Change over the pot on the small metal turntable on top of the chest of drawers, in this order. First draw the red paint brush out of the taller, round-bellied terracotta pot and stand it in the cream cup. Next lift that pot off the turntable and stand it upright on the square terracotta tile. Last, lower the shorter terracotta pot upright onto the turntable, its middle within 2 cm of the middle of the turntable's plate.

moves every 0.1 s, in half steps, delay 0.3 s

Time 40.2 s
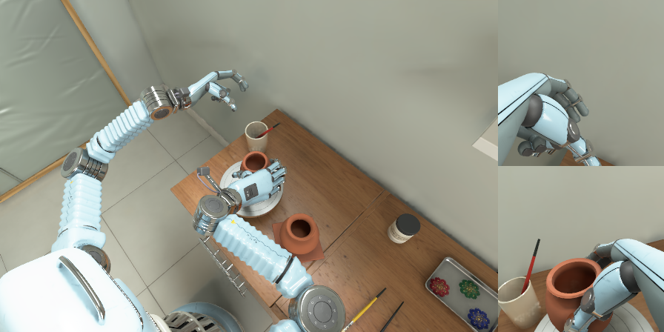C559 R489681354469568567594509534096t516533626i525644626m507647627r488642623l472638606e520663261 L479661409578558474468500405071t516455628i526368628m507368627r491437571l479440563e369669355

R499498498
hold
hold
R498516494
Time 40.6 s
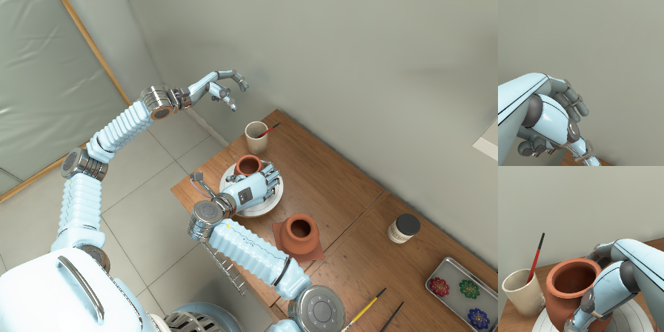C559 R485682352467568565593510536096t516533626i525644626m507647627r488642623l472638606e520663261 L479661409578558474468500405071t516455628i526368628m507368627r491437571l479440563e369669355

R496532490
R496534493
R497524497500498500500
R499512498
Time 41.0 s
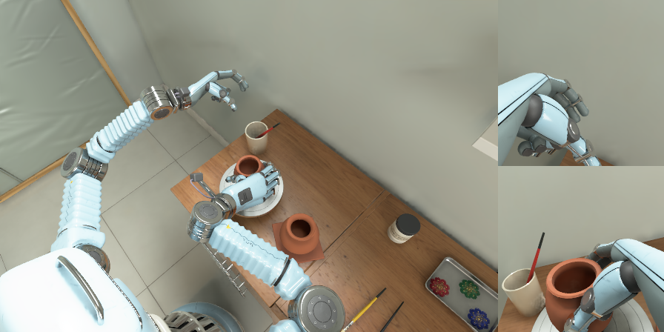C559 R485683352467568565593510536096t516533626i525645626m507647627r488642623l472638606e520664261 L479661409578558474468500405071t516455628i526368628m507368627r491437571l479440563e369669355

hold
R502502499500500500500t501520502i498477503r501497500
hold
Rt501515504i498483503m500489501
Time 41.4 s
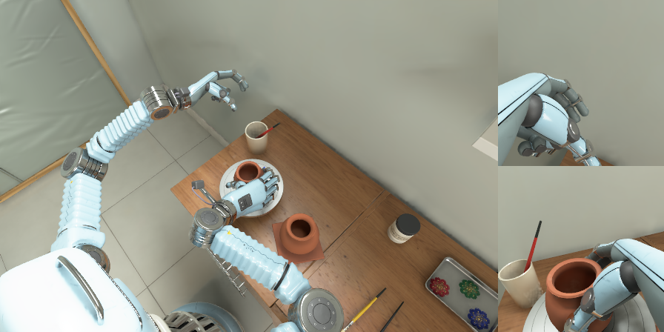C559 R484689351467568565592510537097t516533626i525645626m507647627r488642623l472638606e520668260 L479661409578558474468500405071t516455628i526368628m507368627r491437571l479440563e369669355

Rt500505502i500494501m500496500r500499500
Rt499499501i500501500m500501500r500501500l500501500
Rt499496500i500504500m500504500r500504500l500504500
Rt500497499i500505500m500506500r500505500l500506500
Rt499486497i500512500m500511499r500514500l500517496
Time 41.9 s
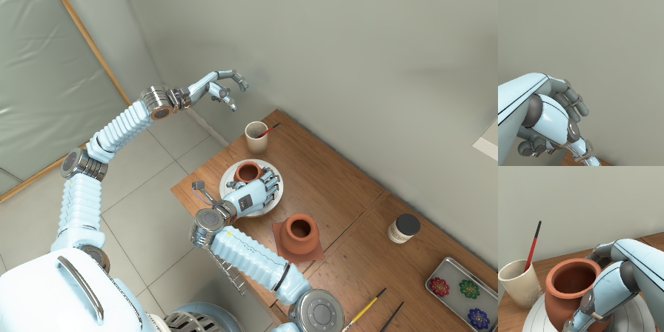C559 R485689351467568566592509537096t517533628i525645626m507647627r489642622l472638606e520668260 L478661409578558474468500405071t516455628i526368628m507368627r491437571l479440563e369669355

Rt500488497i500509500m500506500l499518493
Rt500492499i499505500r500508500l500509497
Rt500499500i499499501l501499501
Rm499499500l501498502
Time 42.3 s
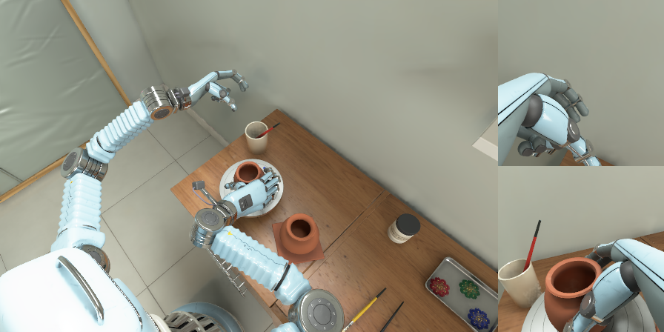C559 R485689351467568565592510537108t516525627i526655627m507656627r489652623l472652604e520668260 L479661409578558474468500405071t516455628i526368628m507368627r491437571l479440563e369669355

hold
Rt500501500
R502496496
R508482482e512486490
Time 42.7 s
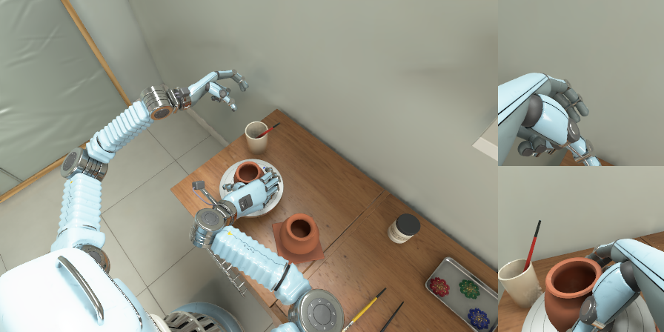C559 R485689351467568565592510537108t516521626i525656627m507656627r489657623l472656602e520668260 L479661409578558474468500405071t516455628i526368628m507368627r491437571l479440563e369669355

R517464464e523476477
R526446448e529470464
R531434438e533464453
R533426434e532460448
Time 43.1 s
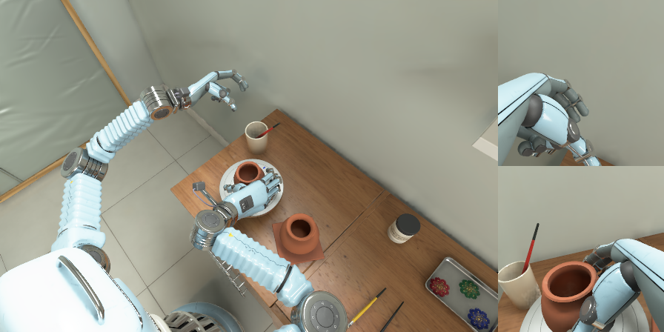C559 R486686349467568565592510537108t516522626i525656627m506656627r489657623l472657602e521667259 L478661409578558474468500405071t516455628i526368628m507368627r491437571l479440563e369669355

R530426437500500500500e528458449
R526432448
R521440458
R515454468
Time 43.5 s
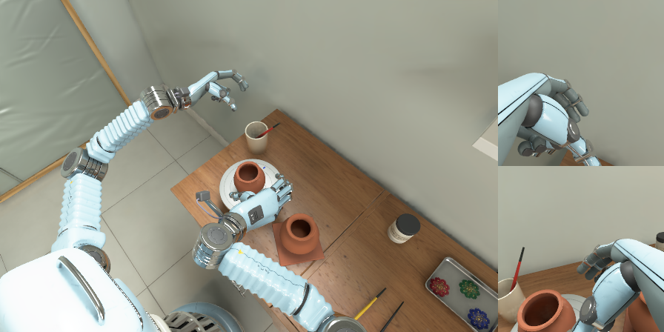C559 R493672335467568566592510537108t516522626i525656627m506656627r489657623l472657602e528659249 L479661409578558474468500405071t516455628i526368628m507368627r491437571l479440563e369669355

R510470481
R503486492
R500494497
R500498500
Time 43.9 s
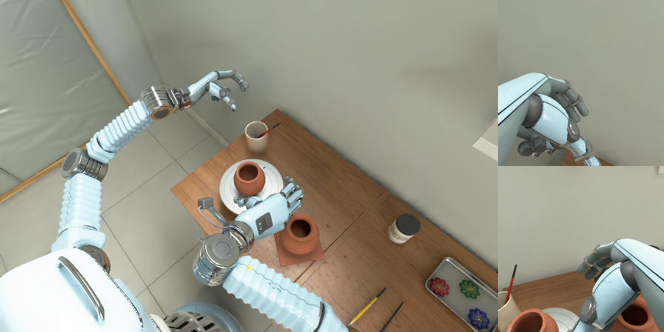C559 R497660327467568566592510537108t516522626i525656627m506656627r489657623l472657602e532652241 L479661409578558474468500405071t516455628i526368628m507368627r491437571l479440563e369669355

hold
hold
hold
hold
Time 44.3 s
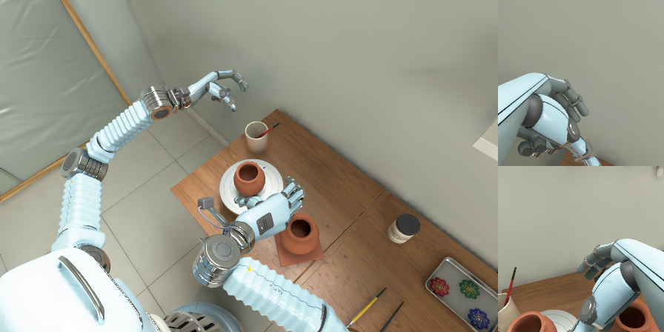C559 R497659326467568566592510537108t516522626i525656627m506656627r489657623l472657602e532651240 L478661409578558474468500405071t516455628i526368628m507368627r491437571l479440563e369669355

hold
hold
hold
hold
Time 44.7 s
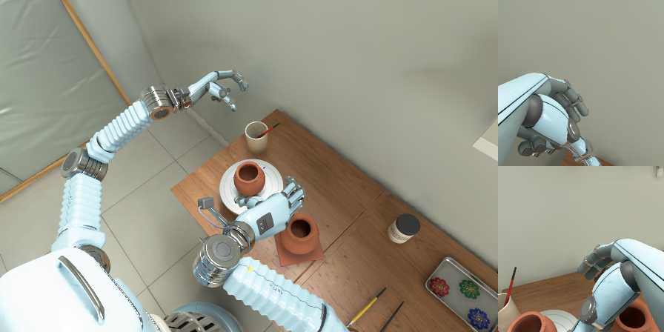C559 R497659326467568566592510537108t516522626i525656627m506656627r489657623l472657602e532651240 L478661409578558474468500405071t516455628i526368628m507368627r491437571l479440563e369669355

hold
hold
hold
hold
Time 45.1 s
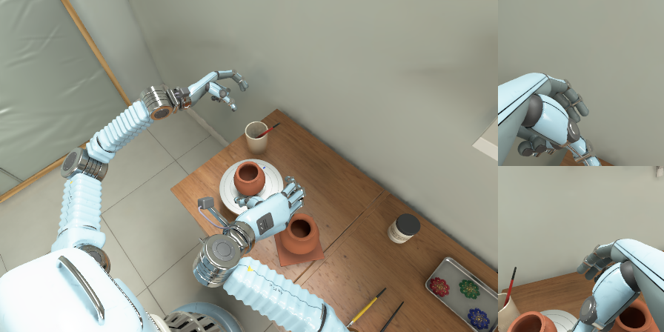C559 R497659326467568566592510537108t516522626i525656627m506656627r489657623l472657602e532651240 L478661409578558474468500405071t516455628i526368628m507368627r491437571l479440563e369669355

done
